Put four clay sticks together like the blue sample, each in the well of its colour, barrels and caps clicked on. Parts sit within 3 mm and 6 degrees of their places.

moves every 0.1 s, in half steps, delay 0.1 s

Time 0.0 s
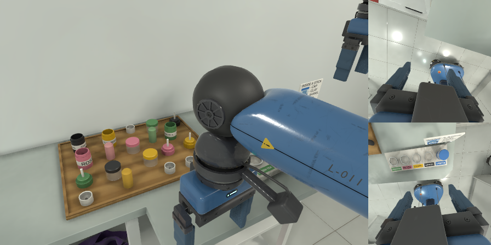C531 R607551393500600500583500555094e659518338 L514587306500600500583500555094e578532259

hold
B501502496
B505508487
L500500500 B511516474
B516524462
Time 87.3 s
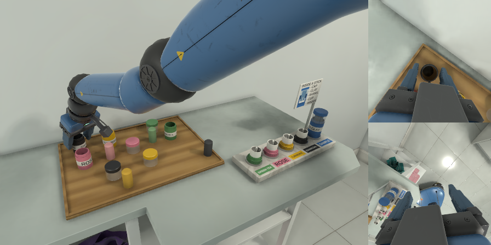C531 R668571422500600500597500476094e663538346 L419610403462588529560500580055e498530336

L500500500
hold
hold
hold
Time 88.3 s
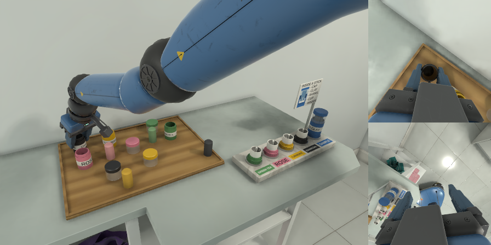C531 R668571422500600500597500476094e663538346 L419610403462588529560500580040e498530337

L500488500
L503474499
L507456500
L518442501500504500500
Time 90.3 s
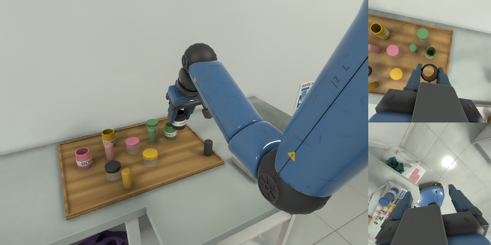C531 R668571422500600500597500476094e663538346 L501590407478588543590500544040e543561311

L613496509499520497500
L613494509500520500500
L613496506500520500500
L613496506501520498500
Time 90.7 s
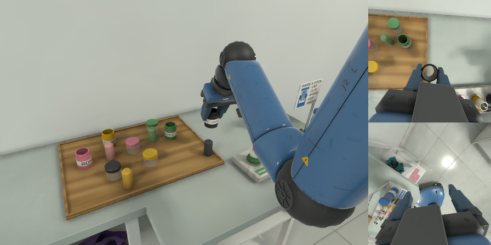C531 R668571422500600500597500476094e663538346 L526589409485588546595501530040e548562307

L614494507501520498500
L614494507500520500500
L614494507500520500500
L612496508499518497500
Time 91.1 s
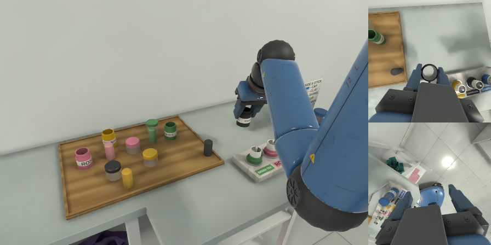C531 R668571422500600500597500476094e663538346 L551588410492588547599501516040e552562306

L612494508499518497500
L613494506500520500500
L611494505500520500500
L605496506501518498500
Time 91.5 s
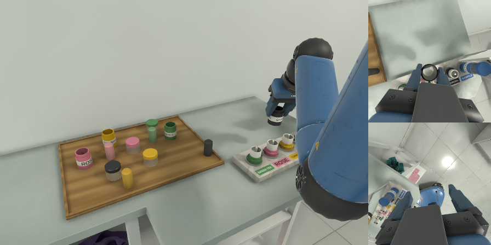C531 R668571422500600500597500476094e663538346 L576587411499588548600500502040e557561310

L590502504501516498500
L568510503500512500500
L540518503500508500500
L518524501
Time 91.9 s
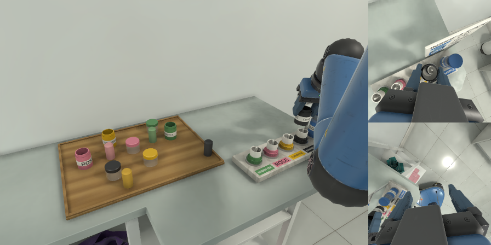C531 R668571422500600500597500476094e663538346 L597588413505588548599501489040e562559315

L504520498
L499512497
hold
L500500500
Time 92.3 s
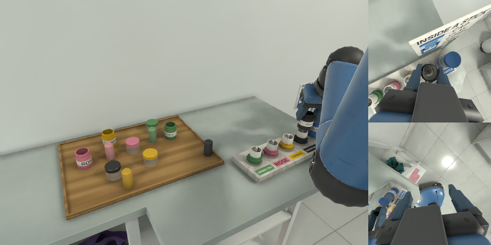C531 R668571422500600500597500476094e663538346 L598592412505588548599500488040e562560314

hold
hold
L499506502498500499490
L499512502497500498500
L499520502
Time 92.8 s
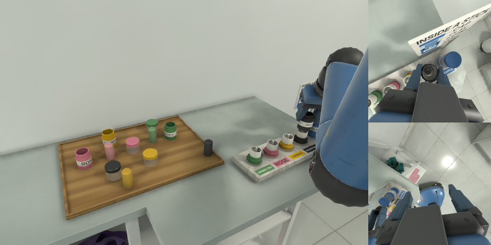C531 R668571422500600500597500476094e663538346 L598593413505588547599500489040e562559314

L500526500
L501528498
L500528500
L498528499
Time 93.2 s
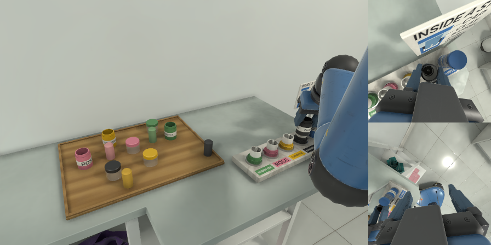C531 R668571422500600500597500476094e663538346 L598598413506588546599499489039e562560314

L499528497497500501500
L501536498
L499544497493500500500
L499540497
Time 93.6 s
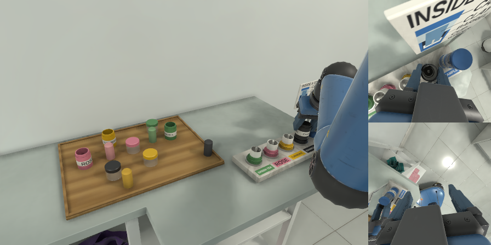C531 R668570421500600501597500476094e663538346 L598602413506588547599500489039e562559314

L499540497
hold
hold
L499522497496500500500
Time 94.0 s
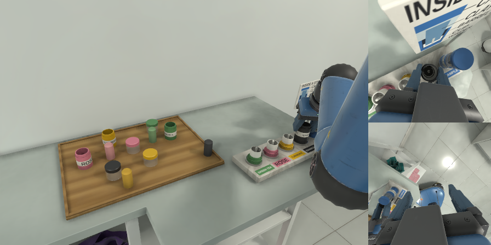C531 R668570421500600501597500476094e663538346 L598602413505588547599500489039e562560314

L499508497503500499500
L499500497
L501494498
L501492498
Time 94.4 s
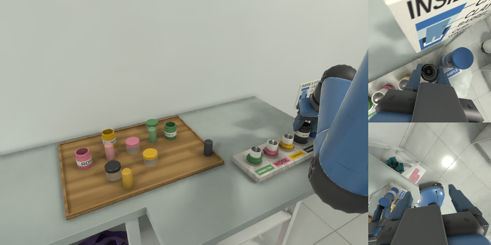C531 R668571422500600500597500476094e663538346 L598602413506587548599500489039e561560312

hold
hold
hold
hold
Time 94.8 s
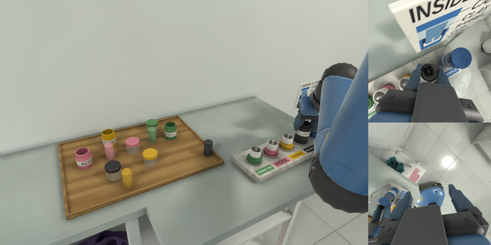C531 R668571421500600500597500476094e663538346 L598601412506587549599500489039e561560312

L500504500
L498508499500500500512
hold
hold
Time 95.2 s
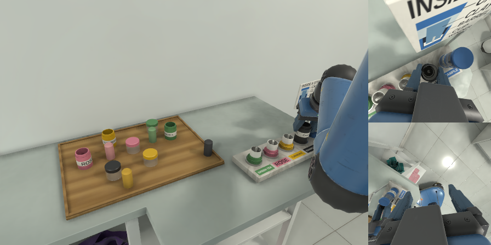C531 R668571422500600500597500476094e663538346 L598602412506587548599500489040e561560312

hold
hold
hold
L501490498
L501478498
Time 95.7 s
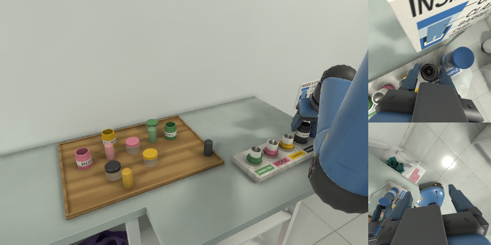C531 R668571422500600500597500476094e663538346 L598602412506587548599500489051e561560312

L497460498
L490450497
L476460493499496502500
L459476487499492502500
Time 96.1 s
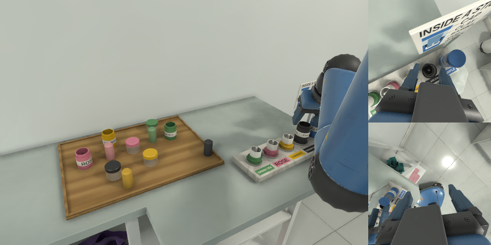C531 R668571422500600500597500476094e663538346 L597593412506587549599500489051e561560312

L435490480497490501500
L416500476497488501503
L401502474498484499500
L395504473497482501500
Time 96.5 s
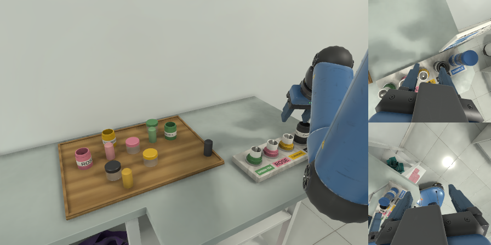C531 R668571422500600500597500476094e663538346 L584591408502588547600500496051e557561308

L392504474497482501500
L390504477497482501500
L391504480497482501500
L392504483497482501500
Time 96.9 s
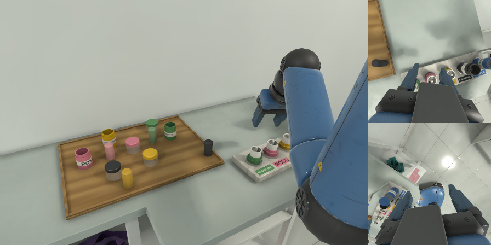C531 R668571422500600500597500476094e663538346 L557592402495589545599500511054e552563299

L391504484497482501500
L389504488496482502500
L389504491497482501500
L390504493497482501500
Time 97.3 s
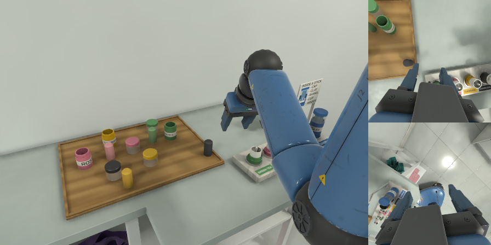C531 R668571422500600500597500476094e663538346 L533593399489590542597500524054e550563299

L390504498497482501500
L389504499497482501500
L390502502497482501500
L391504503497482501500
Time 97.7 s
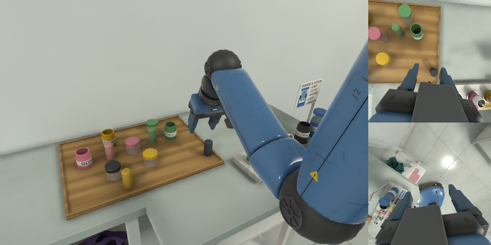C531 R668571422500600500597500476094e663538346 L509594399484591539593500537054e545562305

L391504508498482499500
L390502509498482499500
L391502512497482501500
L390504514497482501500
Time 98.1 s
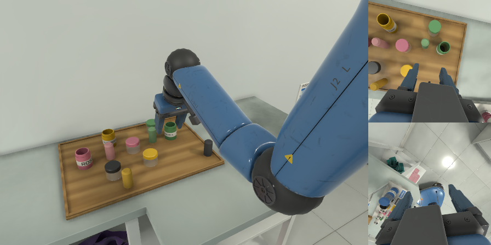C531 R668571422500600500597500476094e663538346 L488595400481592535588500547054e538560312

L390502517498482499500
L394502519498482499500
L399502522498482499500
L403502522500484500500
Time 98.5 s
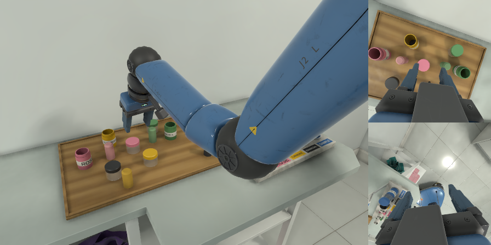C531 R668571422500600500597500476094e663538346 L464596404478592531581500559054e525553323

L416504520500486500500
L433506519500490500500
L456510516500492500500
L473514510
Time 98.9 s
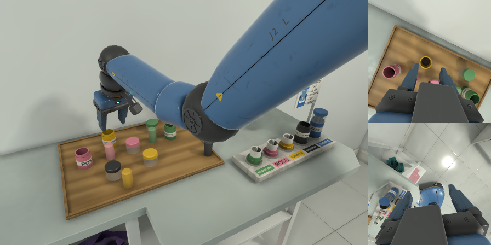C531 R668571422500600500597500476094e663538346 L444597409475593528574499567054e511542334

L488512505
L497508501
hold
hold
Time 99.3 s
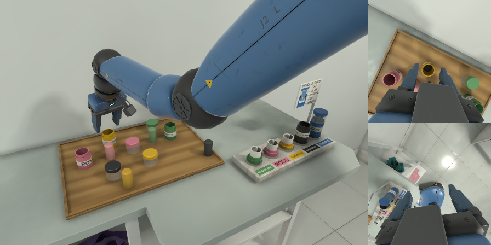C531 R668571422500600500597500476094e663538346 L441600410475593527573499568054e510540335

hold
L500512500
L501524498
L499538497500498500500
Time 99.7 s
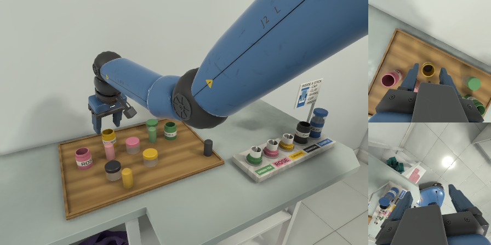C531 R668571422500600500597500476094e663538346 L441602410475593527573500568054e510540335

L499546497
L500534500
L500518500
L500506500
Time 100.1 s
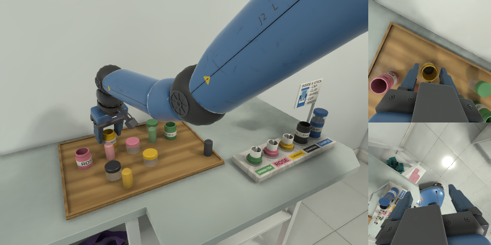C531 R668571422500600500597500476094e663538346 L441610409475593527572500569054e509539336

hold
hold
L500498500500500500482
L500500500
hold
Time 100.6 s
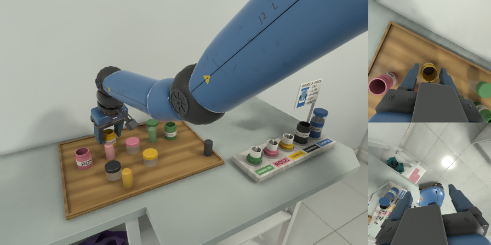C531 R668571422500600500597500476094e663538346 L441610409475593527572500569054e509539336

hold
hold
hold
L500498500500500500495
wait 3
L501488498
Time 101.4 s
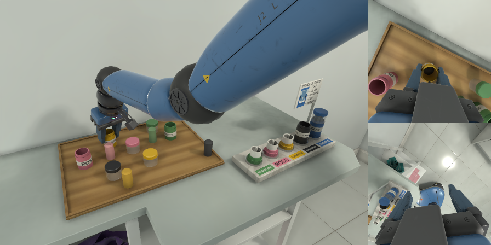C531 R668571422500600500597500476094e663538346 L441610409475593527572500569040e509539336

L503476499
L507458500500502500500
L517442498500504500500
L540442498500508500500
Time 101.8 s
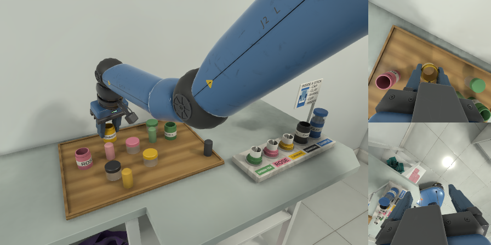C531 R668571422500600500597500476094e663538346 L442603409475593527573500568040e510541335

L564452498500514500500
L585468497500518500500
L602484497498522499500
L610492498498524499500
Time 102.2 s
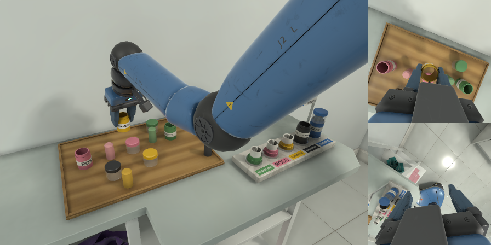C531 R668571422500600500597500476094e663538346 L457594409478593530580500560040e519548330

L613494497500524500500
L616496496500524500500
L616496496500524500500
L616494496500526500500
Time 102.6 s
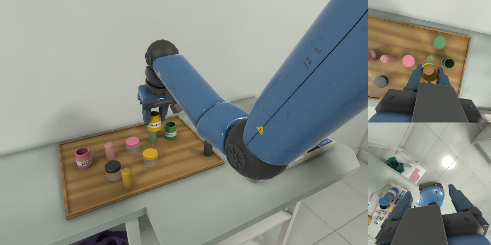C531 R668571422500600500597500476094e663538346 L485593408484593534590501543040e534556320

L616494496499526497500
L616494496499524497500
L616494496500524500500
L616494496500526500500
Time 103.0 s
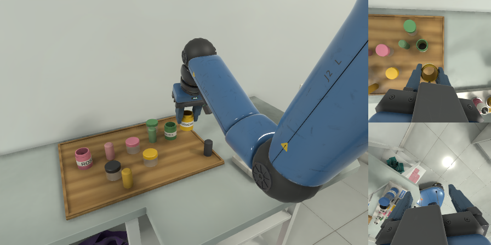C531 R668571422500600500597500476094e663538346 L511591407490593536597501525040e542560314

L616494496501526498500
L616494496499524497500
L616492496498524499500
L614494495500524500500
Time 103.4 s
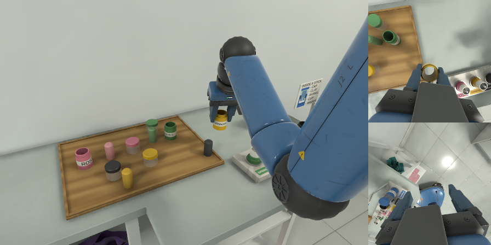C531 R668571422500600500597500476094e663538346 L536589406497593537600500506040e548561309

L614494495501524498500
L614492495501526498500
L614492495498526499500
L611494496498524499500
